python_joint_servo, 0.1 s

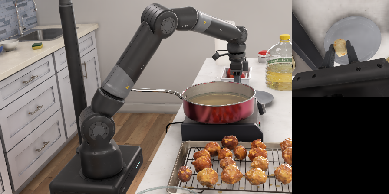R joints -27 33 25 83 -14 66 54, 505 439 75, 1 1 -100, 0 100 1, 31. Camera 641 -1303 670, -28 90 -33, 96 26 -9
arm.servo_j([-0.476, 0.571, 0.431, 1.456, -0.248, 1.160, 0.942])
arm.gripper.move(0.031)

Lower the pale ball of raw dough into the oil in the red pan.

arm.servo_j([-0.426, 0.484, 0.440, 1.485, -0.212, 1.215, 0.895])
arm.gripper.move(0.030)
